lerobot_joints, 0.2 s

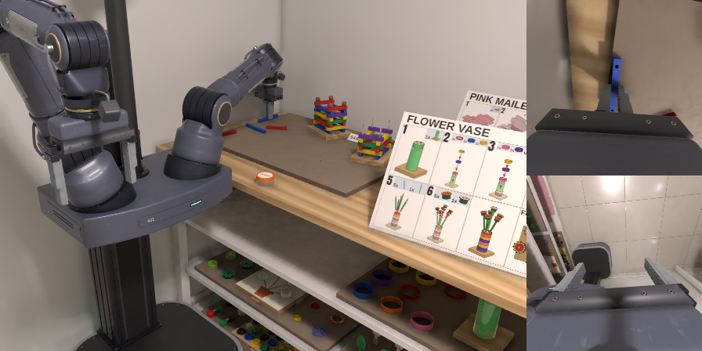R joints 4 10 2 88 -21 82 0, 427 -317 1089, 0 0 -100, 0 -100 0, 110. L joints 108 56 -44 36 49 80 -39, -234 746 853, -1 0 -100, 100 6 -1, 11. Torso joints 494. Base. Camera 1147 -650 1426, -65 65 -39, 70 71 0
{"right_j1.pos": 4.2, "right_j2.pos": 9.9, "right_j3.pos": 1.7, "right_j4.pos": 87.8, "right_j5.pos": -20.5, "right_j6.pos": 82.0, "right_j7.pos": 0.2, "right_grip.pos": 100, "left_j1.pos": 107.5, "left_j2.pos": 56.4, "left_j3.pos": -44.3, "left_j4.pos": 36.2, "left_j5.pos": 49.0, "left_j6.pos": 80.2, "left_j7.pos": -39.1, "left_grip.pos": 10, "t1.pos": 493.9, "forward.pos": 0.0, "left.pos": 0.0, "turn_left.pos": 0.0}

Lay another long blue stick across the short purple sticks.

{"right_j1.pos": 4.3, "right_j2.pos": 9.9, "right_j3.pos": 1.7, "right_j4.pos": 87.8, "right_j5.pos": -20.5, "right_j6.pos": 81.9, "right_j7.pos": 0.2, "right_grip.pos": 100, "left_j1.pos": 108.1, "left_j2.pos": 54.4, "left_j3.pos": -44.2, "left_j4.pos": 35.2, "left_j5.pos": 48.4, "left_j6.pos": 83.1, "left_j7.pos": -38.6, "left_grip.pos": 8, "t1.pos": 494.0, "forward.pos": 0.0, "left.pos": 0.0, "turn_left.pos": 0.0}
